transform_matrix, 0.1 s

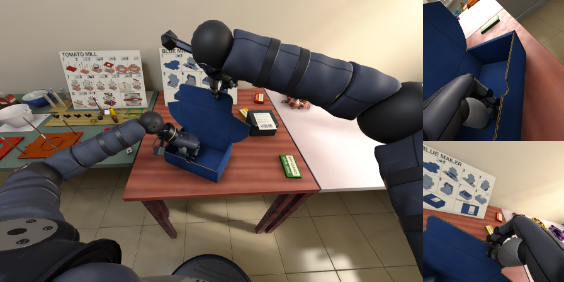R 551 126 275, 21 14 -97, 97 -15 19, 0, tips 16 41 125, 27 53 126, 6 53 125, -10 40 63, -21 40 57. L 470 204 15, 1 -1 -100, -46 89 -1, 0, tips 15 -50 118, 24 -43 123, 6 -35 120, -10 -42 60, -22 -41 55. Base. Camera 124 21 523, 66 19 -73, 28 -96 0
right matrix: 0.122 0.970 0.208 0.551 0.978 -0.153 0.139 0.126 0.167 0.186 -0.968 0.275; gripper: 0.000; thumb: 0.016 0.041 0.125; index: 0.027 0.053 0.126; middle: 0.006 0.053 0.125; ring: -0.010 0.040 0.063; little: -0.021 0.040 0.057
left matrix: -0.887 -0.462 0.007 0.470 -0.462 0.887 -0.005 0.204 -0.004 -0.008 -1.000 0.015; gripper: 0.000; thumb: 0.015 -0.050 0.118; index: 0.024 -0.043 0.123; middle: 0.006 -0.035 0.120; ring: -0.010 -0.042 0.060; little: -0.022 -0.041 0.055
base: 0.000 0.000 0.000

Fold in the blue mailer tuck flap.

right matrix: 0.113 0.966 0.234 0.550 0.980 -0.147 0.135 0.127 0.165 0.214 -0.963 0.271; thumb: 0.019 0.073 0.109; index: 0.020 0.036 0.118; middle: 0.005 0.040 0.117; ring: -0.010 0.040 0.061; little: -0.021 0.040 0.055
left matrix: -0.887 -0.461 0.001 0.471 -0.461 0.887 0.002 0.206 -0.001 0.001 -1.000 0.002; thumb: 0.009 -0.045 0.119; index: 0.030 -0.052 0.126; middle: 0.000 -0.049 0.129; little: -0.021 -0.041 0.055
